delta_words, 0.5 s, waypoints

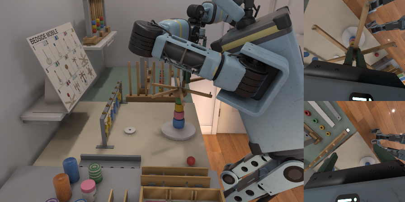R 227 331 1338, 0 100 0, 88 0 -48, 110. L 154 389 1030, 1 100 0, 47 -1 -88, 11. Base. Camera 653, 0 43 90, 100 1 0

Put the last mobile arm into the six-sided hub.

R up 1 near 1 L left 1 down 10 near 4 tipaway 0 close 11 B499500500
